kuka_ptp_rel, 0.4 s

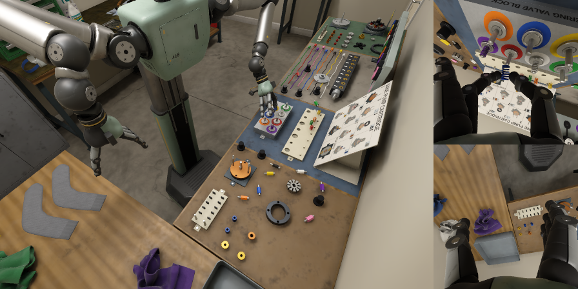R joints 16 131 -13 130 -68 34 36, 324 -455 1268, 0 0 -100, 0 100 0, 126, tips 0 -75 145, 23 74 147, 0 74 147, -23 74 147. L joints 46 82 -98 137 4 -48 15, 422 273 996, 65 -12 -75, -14 95 -27, 12, tips 0 15 144, 23 -94 137, 0 -15 146, -23 -92 138. Torso joints 898. Base. Camera 822 -515 1789, -46 42 -78, 73 68 -6

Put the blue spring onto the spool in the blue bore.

R: PTP_REL {A1 -0.08, A2 -0.01, A3 0.05, A4 -0.04, A5 0.01, A6 -0.01, A7 0.01}
L: PTP_REL {A1 -9.08, A2 1.07, A3 -6.17, A4 1.33, A5 29.10, A6 5.53, A7 -36.64}
L: GRIP(0.3)
